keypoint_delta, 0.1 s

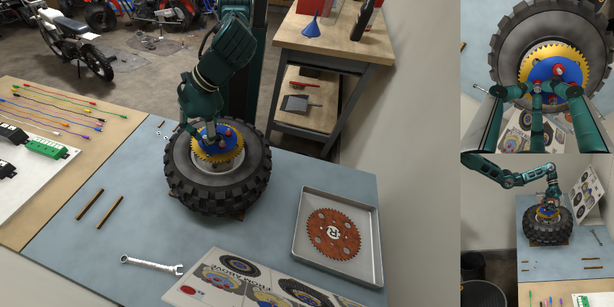R -61 395 386, 1 100 0, 100 -1 -4, 16, tips 0 -17 152, 15 8 152, -14 8 152. Base. Camera 615, 1 77 64, 100 -1 0

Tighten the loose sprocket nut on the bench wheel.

R499500501496500481503500521t500496500i503502500m497502500 B500500500
